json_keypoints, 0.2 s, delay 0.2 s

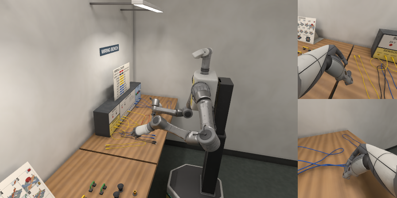R 523 -384 35, 47 -37 -80, -62 -79 0, 0, tips 18 42 123, 19 57 124, 7 48 68, -11 46 60. L 482 397 184, 35 -49 -80, -82 -57 0, 12, tips 16 -31 122, 18 -71 123, 7 -47 80, -11 -43 71. Base. Camera 122 1511 932, 23 -90 -37, -97 -25 2
{"right": {"points": [465.7, -339.6, 130.7, 528.7, -376.0, 34.8, 516.4, -391.8, 34.7], "thumb": [18.2, 42.2, 123.0], "index": [19.4, 57.0, 124.3], "middle": [7.4, 48.3, 67.8], "ring": [-10.8, 46.4, 60.1]}, "left": {"points": [440.9, 456.0, 279.6, 469.3, 387.9, 183.7, 495.6, 406.3, 183.7], "thumb": [16.4, -30.8, 122.4], "index": [17.7, -71.0, 123.4], "middle": [6.9, -47.2, 79.8], "ring": [-10.6, -43.2, 70.9]}, "base": [0.0, 0.0, 0.000]}

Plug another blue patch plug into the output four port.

{"right": {"points": [452.4, -282.3, 156.4, 515.3, -318.8, 60.4, 502.7, -334.9, 60.5], "thumb": [20.1, 56.4, 116.9], "index": [22.3, 43.3, 116.7], "middle": [7.3, 48.3, 67.7], "ring": [-10.8, 46.1, 60.2]}, "left": {"points": [441.0, 456.4, 279.4, 469.3, 388.2, 183.5, 495.7, 406.7, 183.5], "thumb": [17.0, -30.7, 122.5], "index": [17.8, -70.2, 124.0], "middle": [6.6, -46.8, 80.2], "ring": [-10.7, -43.4, 70.5]}}
